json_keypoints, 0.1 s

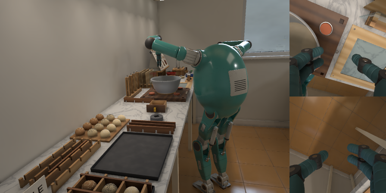R 444 -520 1003, 0 0 -100, 21 98 0, 34, tips 0 -26 145, 12 25 146, -12 25 146. L 490 221 1104, -1 0 -100, 89 -45 -1, 51, tips 0 35 145, 12 -34 147, -12 -34 147. Base. Camera -1191 1265 1327, 86 -45 -26, -47 -88 -6
{"right": {"points": [443.5, -520.1, 1122.7, 438.4, -547.0, 1002.7, 449.6, -494.0, 1002.6], "thumb": [0.0, -26.1, 145.1], "index": [11.5, 25.1, 146.4], "middle": [-11.5, 25.2, 146.5]}, "left": {"points": [490.8, 221.6, 1224.3, 521.9, 205.3, 1104.2, 458.2, 237.5, 1104.5], "thumb": [0.0, 34.8, 145.3], "index": [11.5, -33.6, 146.9], "middle": [-11.5, -33.9, 146.7]}, "base": [0.0, 0.0, 0.000]}

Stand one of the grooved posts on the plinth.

{"right": {"points": [443.7, -520.1, 1123.2, 438.6, -546.9, 1003.2, 449.8, -494.1, 1003.1], "thumb": [0.0, -25.9, 145.0], "index": [11.5, 25.3, 146.4], "middle": [-11.5, 25.7, 146.5]}, "left": {"points": [501.1, 281.6, 1229.4, 536.6, 275.7, 1109.5, 465.8, 288.3, 1109.4], "thumb": [0.0, 35.0, 145.3], "index": [11.5, -33.7, 146.9], "middle": [-11.5, -34.5, 146.6]}, "base": [-0.1, 0.2, 0.000]}
